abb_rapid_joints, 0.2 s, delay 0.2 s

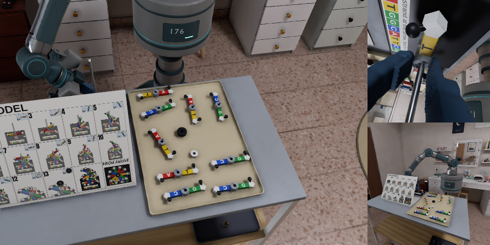R joints 49 64 75 24 75 -154, 455 -345 60, -2 64 -77, -100 -2 2, 22. Torso joints 245. Base. Camera 1232 -298 962, -57 19 -80, 21 97 8
MoveAbsJ [49.5,64.4,74.6,24.3,75.2,-153.9], vmax, fine, tool0;
g_MoveTo 22.4;
Set_torso [245.0];
Set_base [0.0,0.0,0.0];

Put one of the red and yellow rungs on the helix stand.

MoveAbsJ [49.5,65.4,74.3,24.4,74.5,-154.1], vmax, fine, tool0;
g_MoveTo 0.2;
